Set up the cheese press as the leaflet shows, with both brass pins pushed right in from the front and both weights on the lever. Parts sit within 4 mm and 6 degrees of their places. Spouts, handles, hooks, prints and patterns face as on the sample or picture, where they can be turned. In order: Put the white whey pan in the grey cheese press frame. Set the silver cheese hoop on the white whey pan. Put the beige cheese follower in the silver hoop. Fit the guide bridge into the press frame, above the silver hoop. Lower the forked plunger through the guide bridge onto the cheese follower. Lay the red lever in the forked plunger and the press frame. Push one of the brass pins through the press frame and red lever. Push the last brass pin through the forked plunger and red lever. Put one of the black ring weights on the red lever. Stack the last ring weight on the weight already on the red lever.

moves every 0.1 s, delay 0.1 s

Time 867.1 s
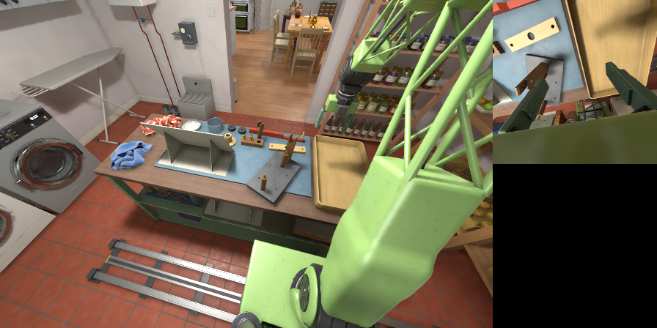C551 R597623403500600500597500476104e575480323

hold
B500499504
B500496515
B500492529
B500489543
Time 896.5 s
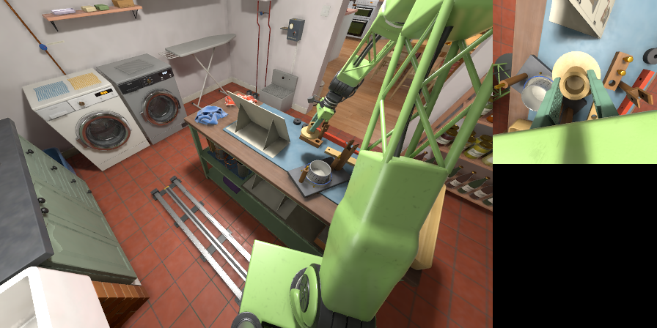C551 R585639416476597506518498598041e581489339

R510511452
R510515453499499500500
R510517453500499500500
R510519456
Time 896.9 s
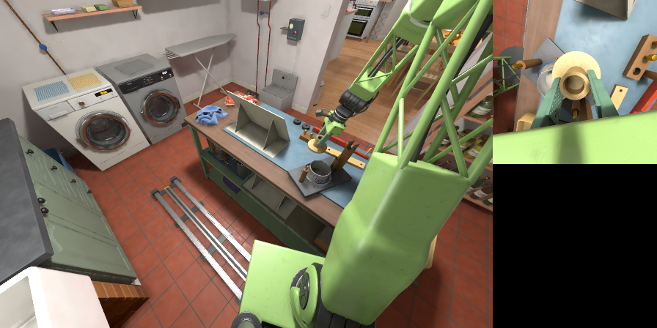C551 R590644395476597505516499599041e585486332

R509520461499499500500
R506519472499499500500
R503516483
R501510493
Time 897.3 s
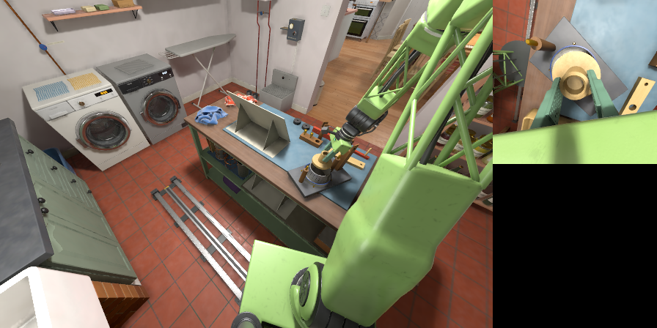C551 R593653380476597505515499599041e590487332

R501503498
hold
hold
R499505500
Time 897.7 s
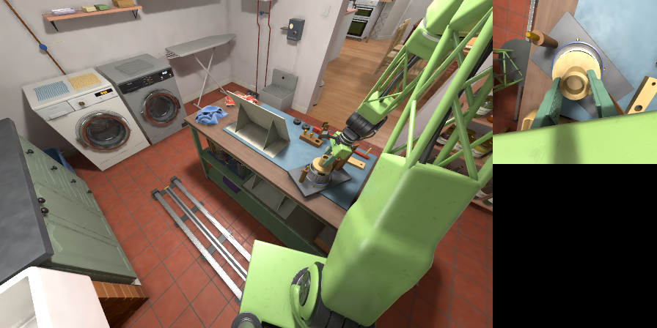C551 R593655379476597504515499599041e590488333

R499510500
R500511501
R500511501
R500513500
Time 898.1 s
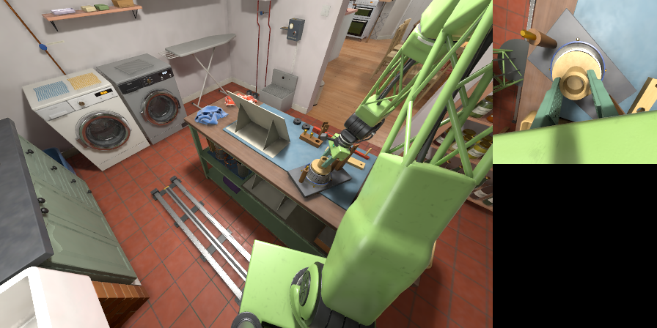C551 R593659379476597504515499599041e592491337

R500516500
R500517500
R500519500
R500520500
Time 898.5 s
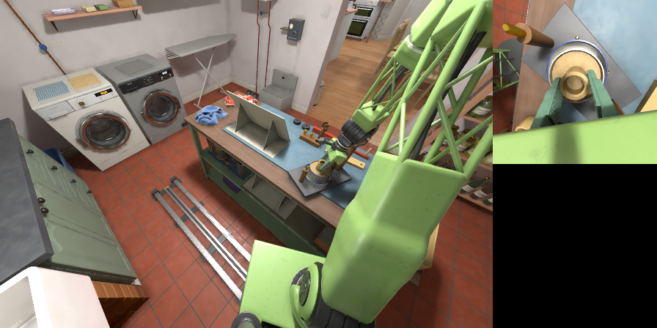C551 R593666379476597504515499599041e595496344

R500519500
R500515499
R500510500
R500505500
